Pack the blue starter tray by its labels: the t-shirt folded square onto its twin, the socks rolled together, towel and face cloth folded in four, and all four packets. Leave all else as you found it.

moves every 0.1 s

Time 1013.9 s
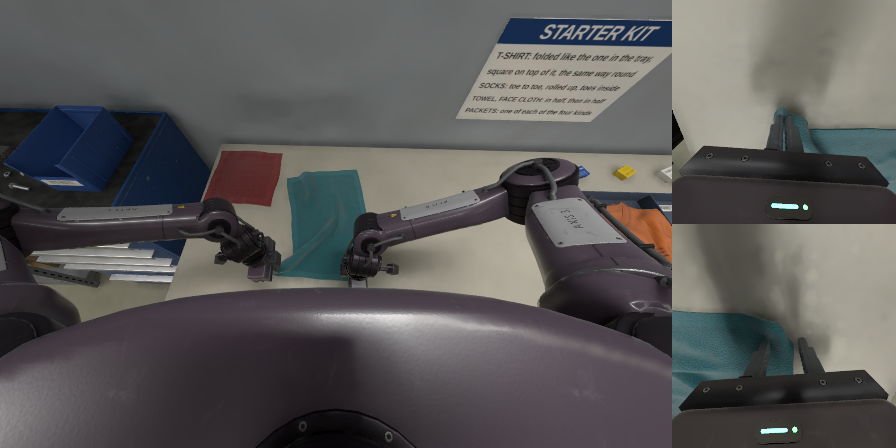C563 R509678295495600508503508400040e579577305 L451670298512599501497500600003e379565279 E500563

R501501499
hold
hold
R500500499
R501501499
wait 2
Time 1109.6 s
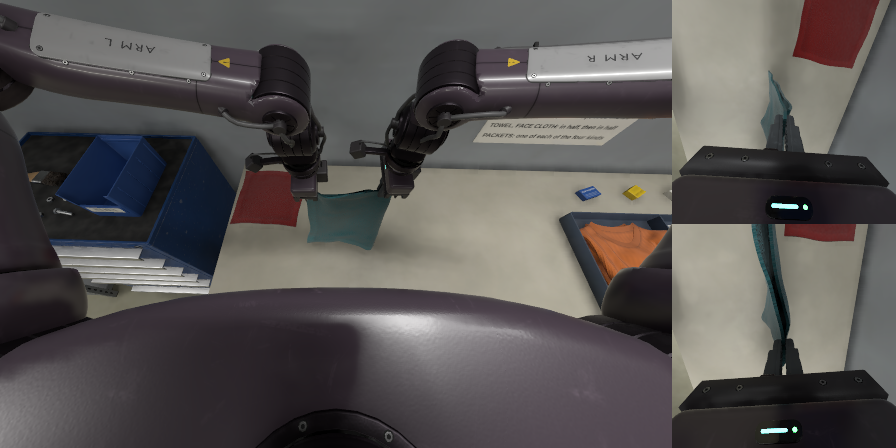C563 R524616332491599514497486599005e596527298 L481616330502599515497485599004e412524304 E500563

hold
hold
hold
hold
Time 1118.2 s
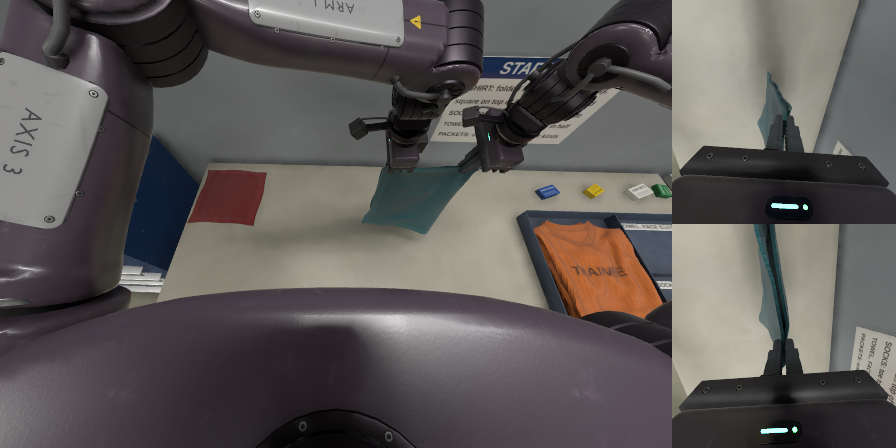C563 R570605341491598520500480598005e620533268 L527605341502598520499480598004e457518306 E500563

B498455499
B498453499
B498452499
B499450500
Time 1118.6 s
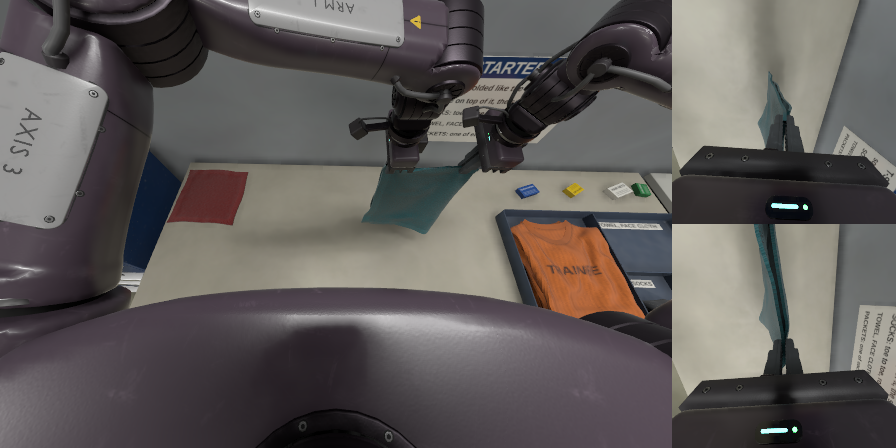C563 R570605341491598520500480598005e623533268 L527605341502598520499480598004e460518306 E500563

B499449500
B498447500
B498446499
B498445499
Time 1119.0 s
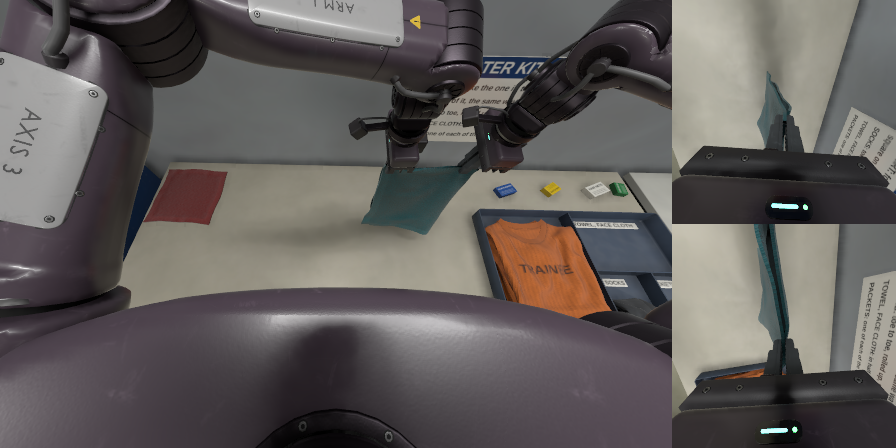C563 R570605341491598520500480598005e620533268 L527605341502598520499480598004e457518306 E500563

B498444499
B498444500
B498443500
B498442500
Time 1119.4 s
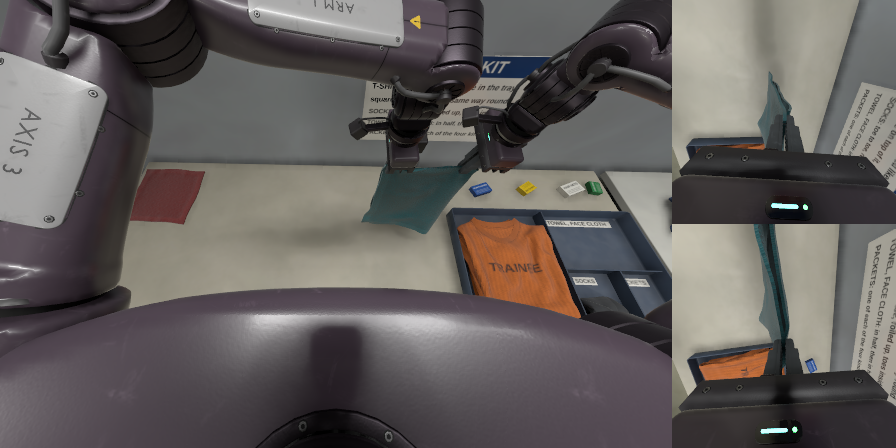C563 R570605341491598520500480598005e620533269 L527605341502598520499480598004e457518306 E500563

B498442500
B499441499
B498441499
B498441499
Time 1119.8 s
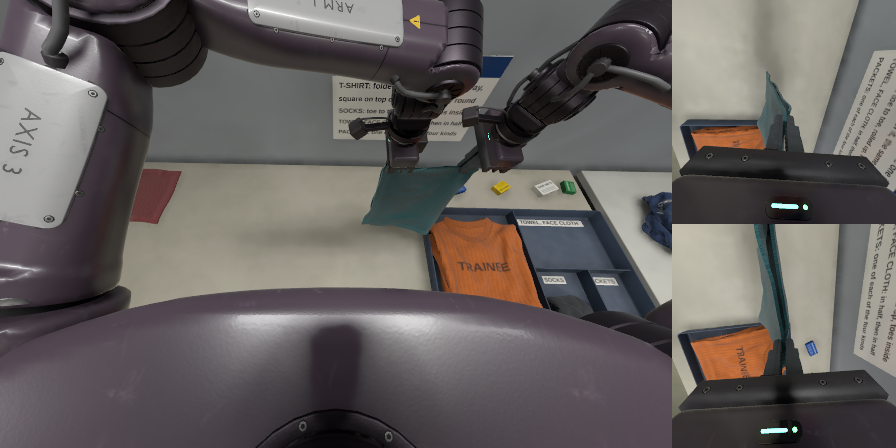C563 R570605341491598520500480598005e620533268 L527605341502598520499480598004e457518306 E500563

B498441500
B498442500
B498442500
B498442499
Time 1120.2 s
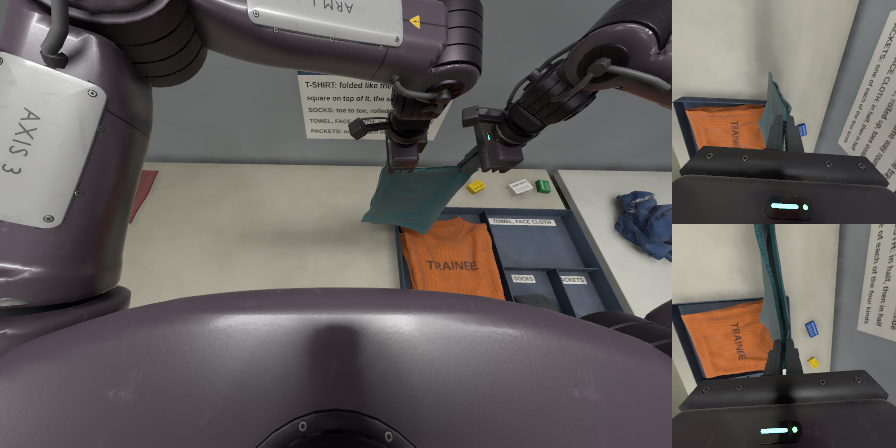C563 R570605341491598520500480598005e619532269 L527605341502598520499480598004e456518306 E500563

B498442499
B498443499
B499444500
B499445500
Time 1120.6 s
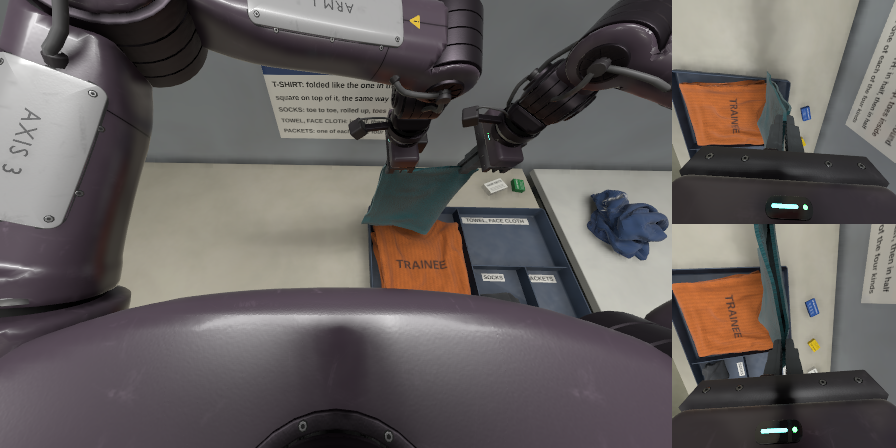C563 R570605341491598520500480598005e619533269 L527605341502598520499480598004e456518306 E500563

B498446500
B498447499
B498449499
B498450500
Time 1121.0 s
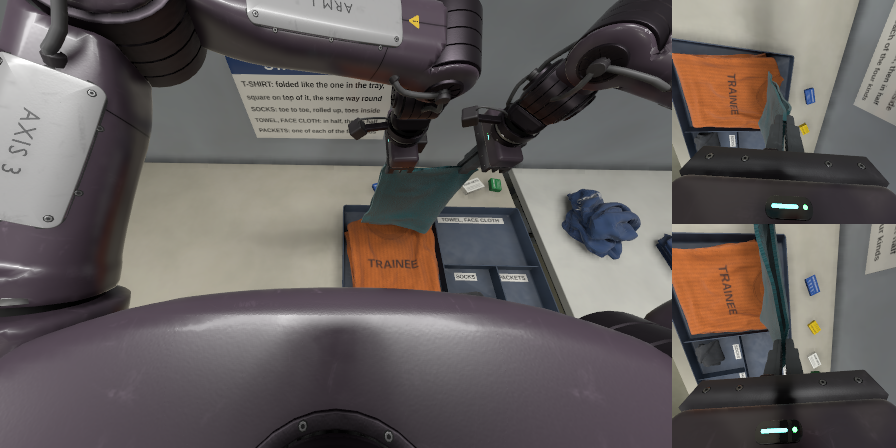C563 R570605341491598520500480598005e622532268 L527605341502598520499480598004e459518306 E500563

B498451500
B499453500
B499455499
B499456499
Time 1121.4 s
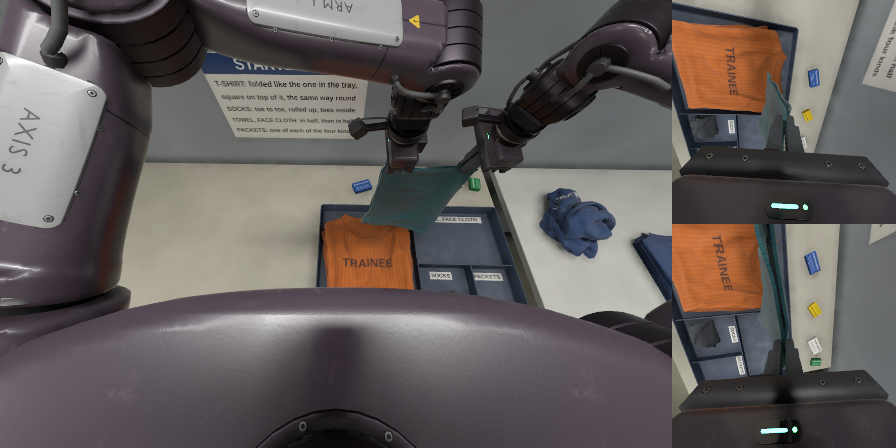C563 R570605342491598520500480598005e619532269 L527605341502598520499480598004e456518306 E500563

B499458500
B499460500
B498463500
B498465500
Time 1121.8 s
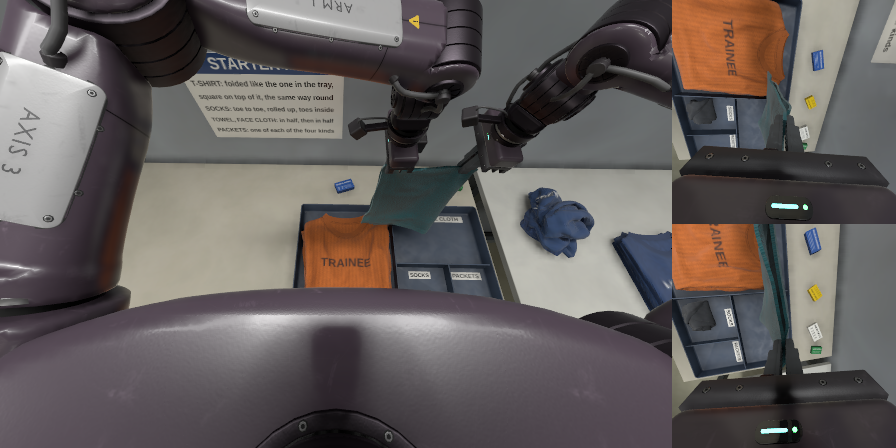C563 R570605341491598520500480598005e621532268 L527605341502598520499480598004e458518306 E500563

B499467500
B499469499
B499471499
B499474500
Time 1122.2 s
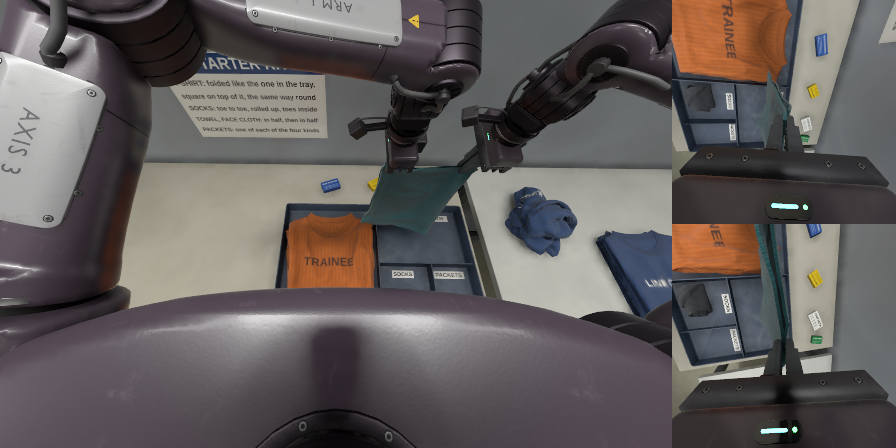C563 R570605341491598520500480598005e619532269 L527605341502598520499480598004e456518306 E500563

B500476500
B500479500
B499481500
B499484500
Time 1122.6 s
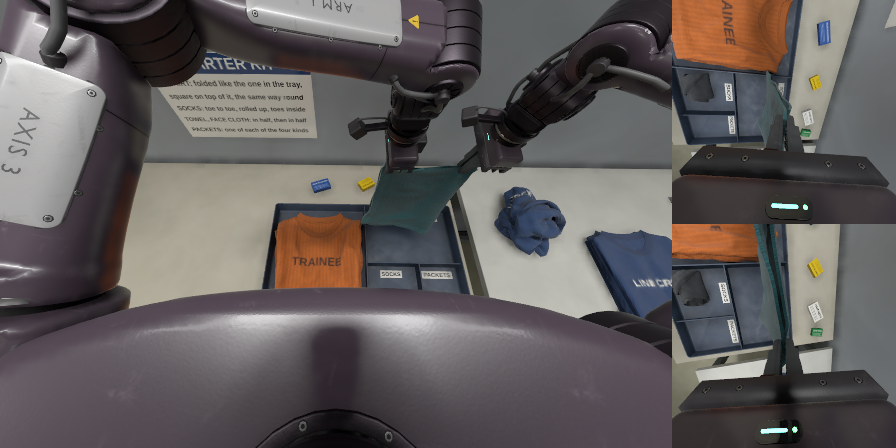C563 R570605341491598520500480598005e619532269 L527605341502598520499480598004e456518306 E500563

B500487500
B500490500
B500492500
B500495500
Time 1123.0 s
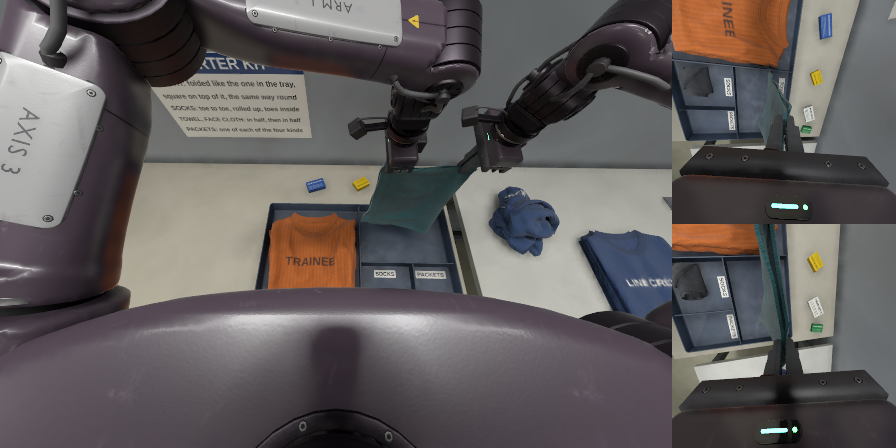C563 R570605341491598520500480598005e619532269 L527605341502598520499480598004e456518306 E500563

B500497500
hold
hold
hold
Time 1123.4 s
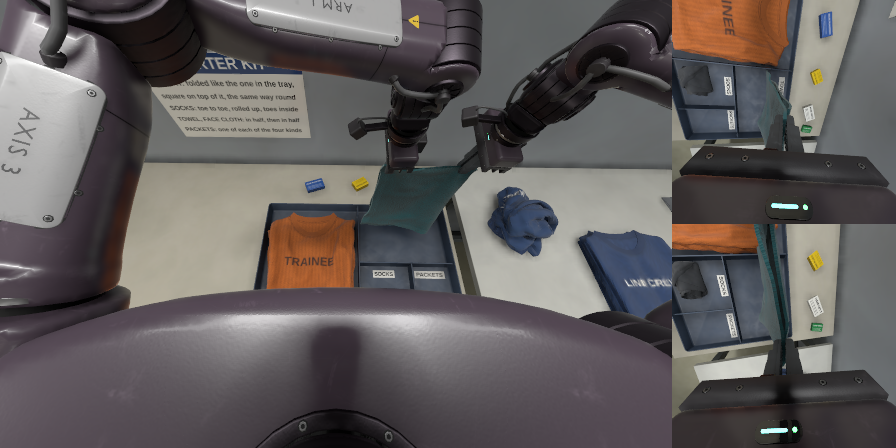C563 R570605341491598520500480598005e619532269 L527605341502598520499480598004e456518306 E500563

hold
hold
hold
hold
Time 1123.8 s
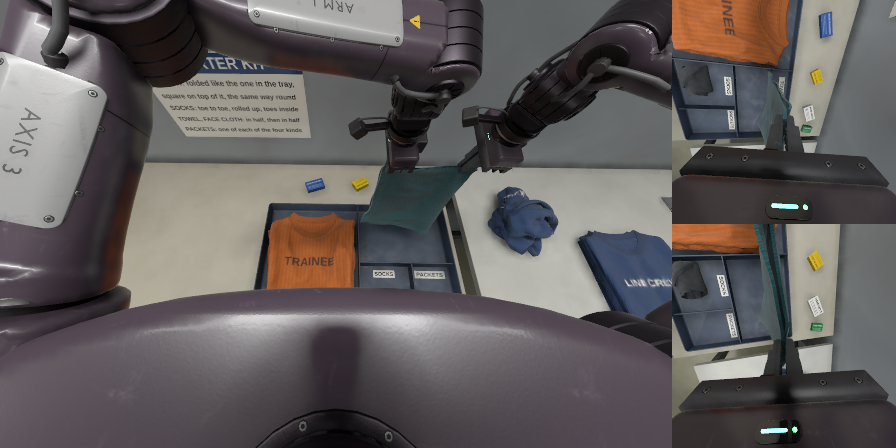C563 R570605341491598520500480598005e620533269 L527605341502598520499480598004e457518306 E500563

hold
hold
hold
hold
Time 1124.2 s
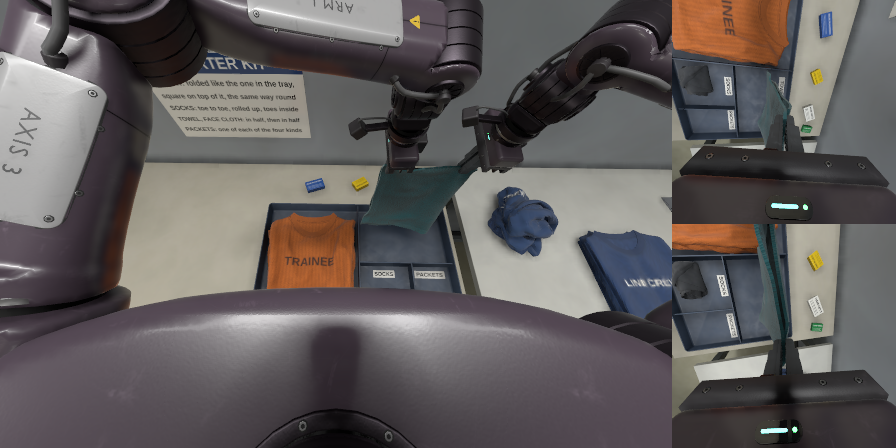C563 R570605341491598520500480598005e620533269 L527605341502598520499480598004e457518306 E500563

hold
hold
hold
hold
B501498500
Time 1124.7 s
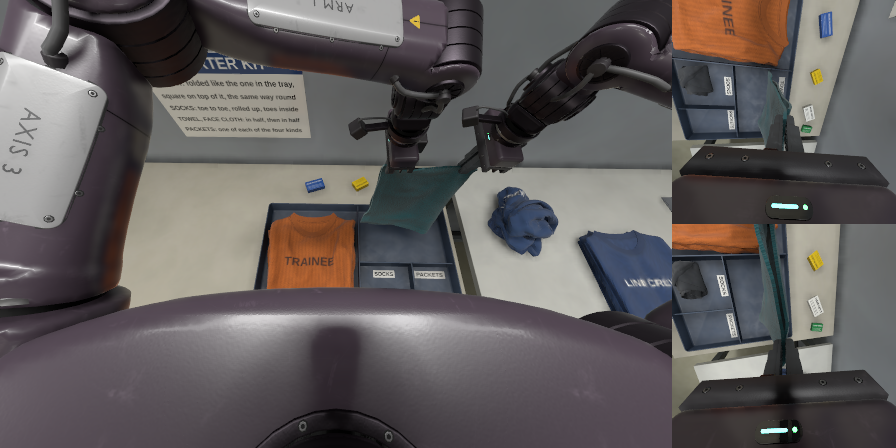C563 R570605341491598520500480598005e620533269 L527605341502598520499480598004e456518306 E500563

B503491500
B506481500
B508477500
B507482500
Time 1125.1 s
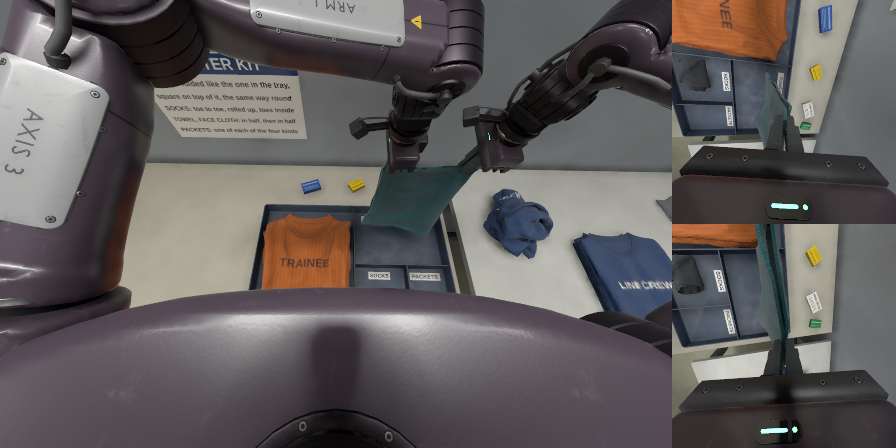C563 R571604342492598520500480598005e621533269 L528605342503598520499480598004e459518306 E500563

hold
hold
hold
hold
